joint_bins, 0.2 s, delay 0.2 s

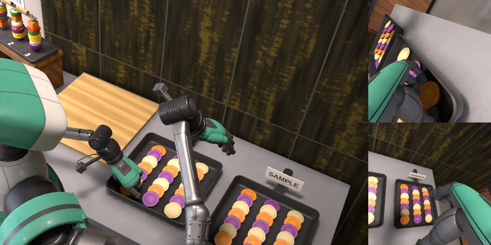R joints 102 52 -61 117 -103 103 -120, 436 -155 396, 0 0 -100, 100 0 0, 96, tips 15 -12 123, 21 106 124, 4 106 125, -13 107 122, -28 104 102. L joints 12 42 -36 126 42 -67 -28, 368 91 11, 22 14 -97, -30 95 7, 31, tips 15 -15 111, 16 -77 111, 6 -45 62, -10 -43 56, -22 -42 51. Torso joints 320. Base. Camera -120 -788 1278, 44 58 -68, 85 -52 10

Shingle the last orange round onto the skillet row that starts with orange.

128 128 128 128 128 128 128 255 128 128 128 128 128 128 128 128 128 128 128 128 128 128 128 129 128 128 130 128 126 129 93 127 129 131 128 127 131 128 128 128 128 128 128 128 128 128 128 128 128 128
